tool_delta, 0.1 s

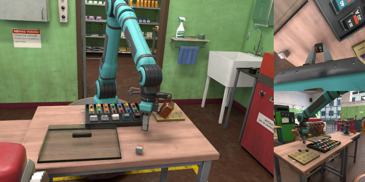R 71 491 870, 0 100 -1, 21 0 98, 24. Camera 532, 2 36 93, 100 -7 0

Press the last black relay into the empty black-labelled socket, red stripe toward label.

R512502475500500515476
